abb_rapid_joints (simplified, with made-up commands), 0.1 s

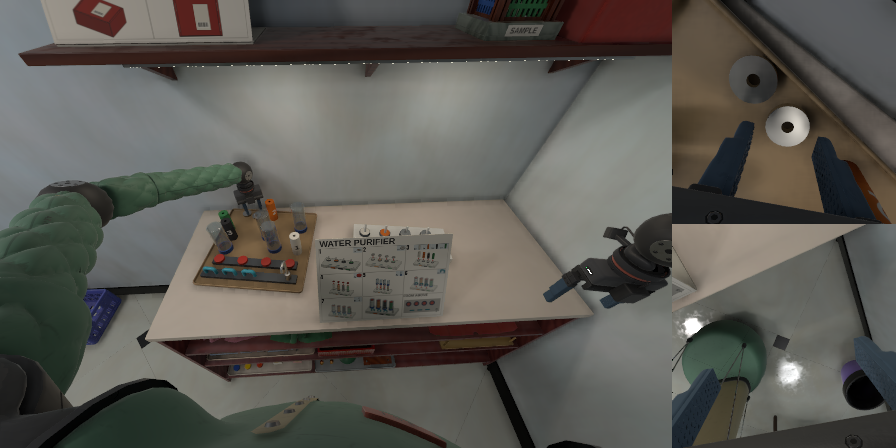R joints 101 99 -112 137 -99 84 -141, 438 -500 316, 0 0 -100, 0 -100 0, 110. L joints 69 47 -94 67 84 -66 54, 883 480 48, 0 0 -100, 54 -84 0, 49. Torso joints 861. Base. Head 7 47. Camera 141 8 819, 67 8 -74, 12 -99 0
T_ROB_R: MoveAbsJ [101.4,99.3,-112.2,137.4,-99.5,83.8,-141.1], v10, fine, tool0;
T_ROB_R: g_MoveTo 110.0;
T_ROB_L: MoveAbsJ [68.8,47.0,-94.0,66.7,83.8,-66.3,54.3], v10, fine, tool0;
T_ROB_L: g_MoveTo 48.9;
Set_torso [860.7];
Set_base [0.0,0.0,0.0];
Set_head [6.8,47.1];

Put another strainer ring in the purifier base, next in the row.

T_ROB_L: MoveAbsJ [68.6,46.9,-93.9,66.4,83.7,-66.0,54.2], v20, fine, tool0;
